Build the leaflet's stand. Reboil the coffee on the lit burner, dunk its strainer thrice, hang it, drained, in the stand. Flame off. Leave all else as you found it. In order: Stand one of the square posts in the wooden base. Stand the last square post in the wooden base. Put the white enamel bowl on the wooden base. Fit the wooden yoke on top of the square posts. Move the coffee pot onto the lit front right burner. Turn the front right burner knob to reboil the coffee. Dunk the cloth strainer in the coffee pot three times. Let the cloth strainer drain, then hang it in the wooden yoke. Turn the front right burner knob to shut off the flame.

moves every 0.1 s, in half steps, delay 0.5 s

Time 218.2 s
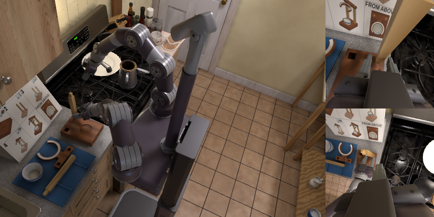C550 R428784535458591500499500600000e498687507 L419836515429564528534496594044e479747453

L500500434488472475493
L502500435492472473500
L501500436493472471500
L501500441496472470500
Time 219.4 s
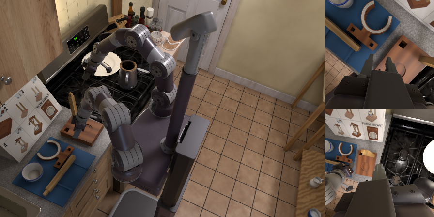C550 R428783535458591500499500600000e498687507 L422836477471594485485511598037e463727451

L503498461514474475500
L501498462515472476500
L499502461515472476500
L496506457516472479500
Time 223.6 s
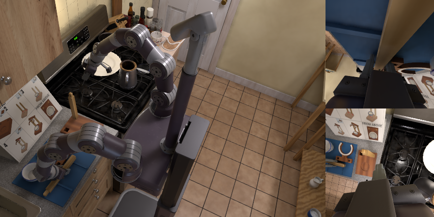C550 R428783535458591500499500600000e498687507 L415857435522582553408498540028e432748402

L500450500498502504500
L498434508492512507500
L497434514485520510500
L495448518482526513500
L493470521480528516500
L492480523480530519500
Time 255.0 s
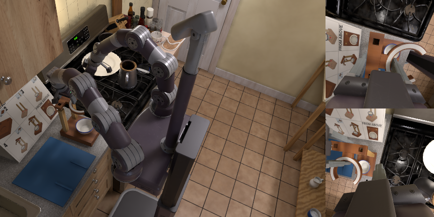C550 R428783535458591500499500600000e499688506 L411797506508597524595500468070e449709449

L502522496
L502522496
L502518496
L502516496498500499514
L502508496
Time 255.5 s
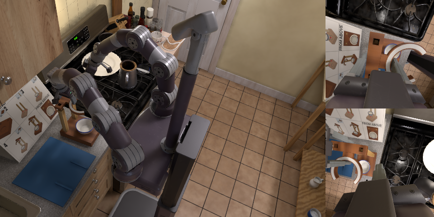C550 R429783535458591500499500600000e499688507 L411798506507597524595501468070e449710449

L504500497
L501484498
L504478497
L503464495502500501500
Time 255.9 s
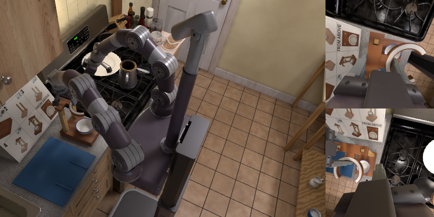C550 R429783535458591500499500600000e499688507 L411801506507597524595501468070e448711449

L501448489502498501500
L496442466501486503500
R498498495 L491446438500474504500
R485498478500494500500 L489458416498466504500
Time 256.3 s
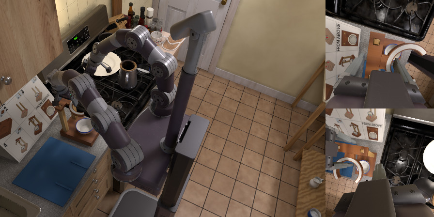C550 R428784535458591500499500600000e499688506 L411801506508597523595500468084e449711449

R469500460500486500500 L488472409496462503500
R450502441500480500500 L491484417498462504500
R436502426500474500500 L493490430499462506500
R431504418500470500500 L496496445501462507500
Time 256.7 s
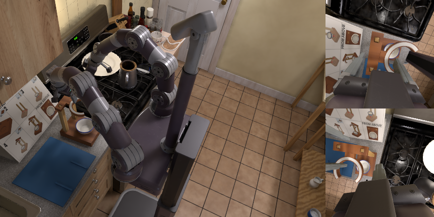C550 R428783535458591500499500600000e499688506 L411790501504597525597502474084e452700443

R431504418499470502500 L501502457502462508500
R442514427499476502500 L503504465504462509500
R456522439499484502500 L505502466509464509500
R474528456499490502500 L505502466511464509500
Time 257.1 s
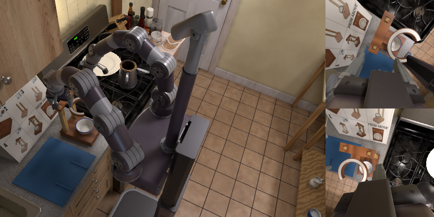C550 R420784526459591495488500599000e493690504 L408785484495597524600505501084e455689434

R487530470 L505502466512464507460
R495524484 L504502468512464507460
R501516494 L504502468514466508466
R503512499e497508501 L504502468517466507500e504486489
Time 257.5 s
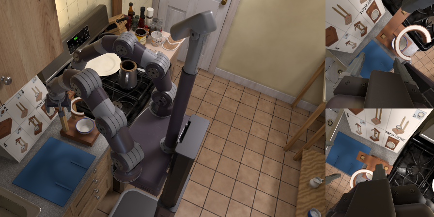C550 R408786512460591488471500596000e486694501 L408786477484596523596510526084e458686430

R503516499 L505502466517466507500
R503516499 L504502463517466507500
R503516499 L504504463518466505500
R503512499 L504504463518466505500
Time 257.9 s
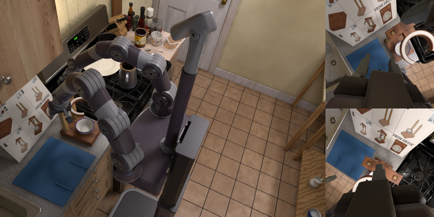C550 R403792505461591486466500594000e481699499 L408786469471592526583511554042e462682426

R503512499 L504504463519468506500
R503514499 L504502463519468506500
R503518499 L503502465520468504500
R503522499 L503504465520468504500
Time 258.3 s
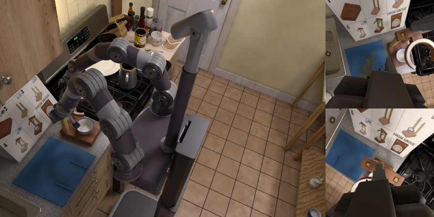C550 R403795505460591486466500594000e480701499 L409787463460587528569508572036e463680424

R503526499 L500504466519468506500
R503528499 L500504463521468507500
R503526499 L502504462520468509500
R504530497 L502502462520468509500
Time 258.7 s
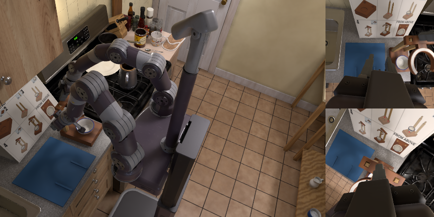C550 R403797505460590486467500594000e479702499 L410788454448580530547497588036e464680421

R504536497 L501504462520468509500
R504540497 L499504461518470510500
R504544497 L498504462518472510500
R502546496 L498504471514478508500
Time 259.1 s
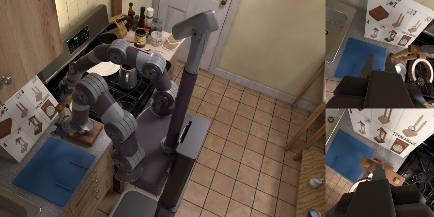C550 R403798505459590486467499594000e479703499 L410789447438573529525484595036e463682420

R502538496 L497504480509484505500
R502540496 L496502491504492505500e503508499
hold
hold
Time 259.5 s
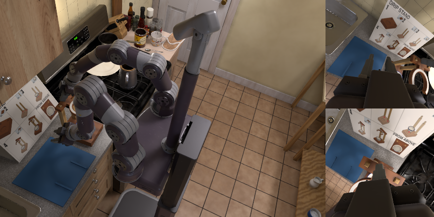C550 R403798505458590486467499594000e479703500 L411789439428566524507473596036e461684420

L494500503
hold
hold
hold
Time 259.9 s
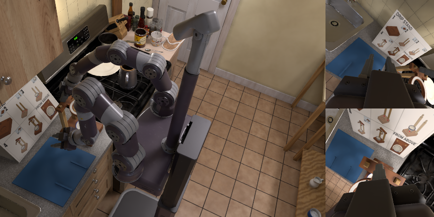C550 R403799505458590486467499594000e478704500 L412790434423560520497465594036e460687421

hold
L494502503
L490502506
L487504507
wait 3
R502516496499500497500
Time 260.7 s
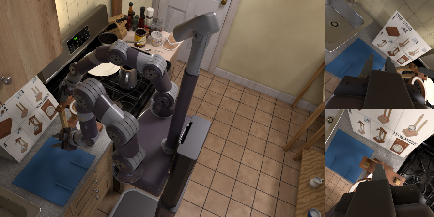C550 R403799505458590486467499594000e479705500 L412790434422560520497465594036e460688421

R501494498500500500500
R498474499501500503500 L496500503
R502454501503502504500
R529450502505510503500 L506498497500500500500
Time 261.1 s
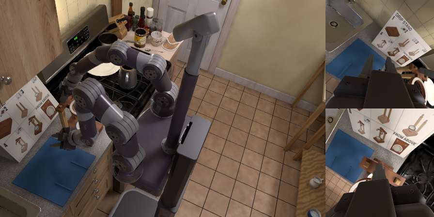C550 R403799505458590486467499594000e479705500 L411790434422560520497465594036e460688421

R553458507509520500500
R574480511511526497500 L505498498
R584500514510530494540
R590510515506534497540
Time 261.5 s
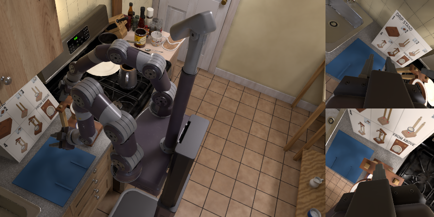C550 R403795506458590487467498595000e481701499 L409791435423560520497466594036e460688421

R593510517503534504531
R596510516501534507500
R599508516500534509500
R597508515499534511500e556488494 Le498500504
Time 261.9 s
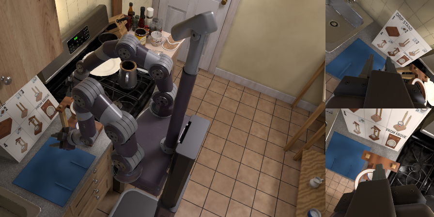C550 R415790507457590499482493598000e488693496 L410790435423560520497466594036e460687421

R594510515496534511500e552494497
R588510514494530511500e537490500
R576508512492528510500e520486504 Le500500500
R555506508493522505500e513490505
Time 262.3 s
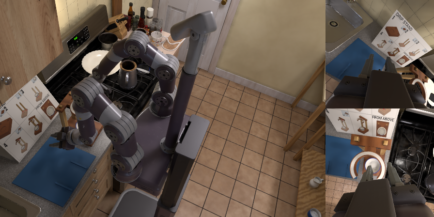C550 R433792511456589511506491599043e498686494 L410790435423560520497466594036e460688421

R537504504494514503500e509494505
R517502502e504498502
R507502499500502500500e500500500
Re500500500
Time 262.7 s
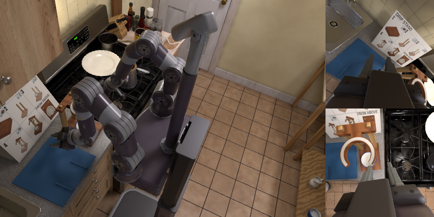C550 R452794513451585519529496596043e509683493 L410790435423560520497466594036e459687421

hold
hold
R502498501 B499497500
B496491500
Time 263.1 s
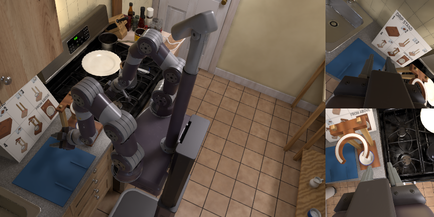C550 R458795515451585520538500593043e511682493 L410790435423560520497466594036e459688421

B493485500
B490478501
B488472501
B485466501
B483461500
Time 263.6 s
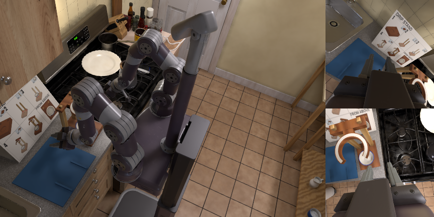C550 R458795515451585520538500593043e511682494 L410790435423560520497466594036e460688422

B481455501
B479451501
B477446501
B475443501
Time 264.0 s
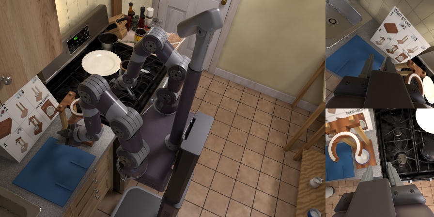C550 R466794522451585520538499593043e521682503 L418790442423560520497466594036e470687431

B474440501
B472437501
B471434501
B471433501
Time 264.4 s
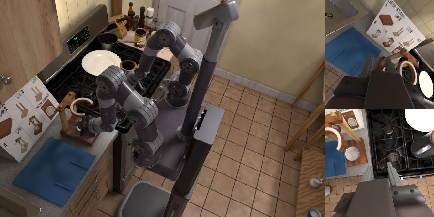C550 R479795535451585520537499593043e532682514 L431791455423560520497466594036e481688441

B471432501
B470431501
B470431502
B471432502
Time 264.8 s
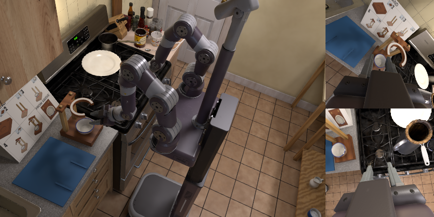C550 R499794554451585520537500593043e552682533 L451790474423560519497466594036e501688460

B472434501
B472437501
B473439501
B475442501
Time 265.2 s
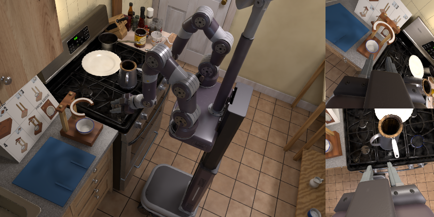C550 R524795578451585520537500593043e580682560 L477790498423560519496466594036e529688487

B477446501
B478450501
B480455501
B483460501
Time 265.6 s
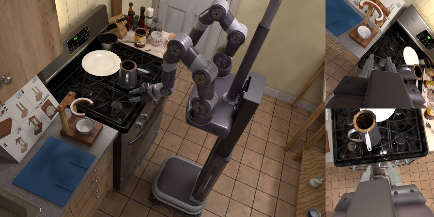C550 R546795599451585519536500593043e601682581 L499790519422560519496466594036e551688508

B485465500
B487471500
B490478500
B493484501
